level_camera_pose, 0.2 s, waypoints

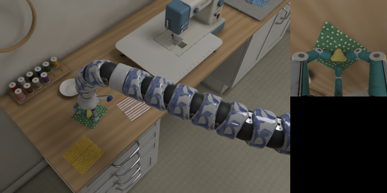R -253 1057 671, -10 99 4, -42 -1 -91, 38, tips 0 -27 132, 23 13 132, -24 13 132. Camera 1076, 0 81 58, 100 0 0
R437764418490599504458499409038t500500500i500500500m500500500

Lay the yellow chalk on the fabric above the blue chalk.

R440755416493600503458500409038t500501500
